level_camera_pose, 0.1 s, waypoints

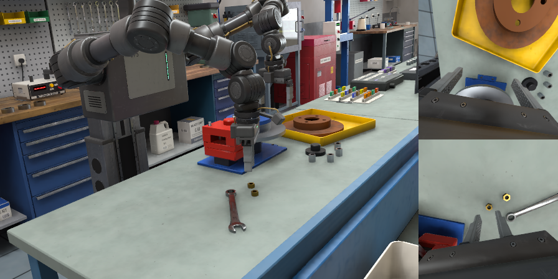R 81 393 1059, -1 100 0, -23 0 -97, 32. L 217 317 1481, 0 100 0, 72 0 -69, 110. Base. Camera 459, -2 29 96, 100 7 0
R520598515499600500477500403032 L554579620500600500572500431110 B500500500

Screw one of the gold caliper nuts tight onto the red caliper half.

R520602515499600500477500403032 L554579620499600499572500431110
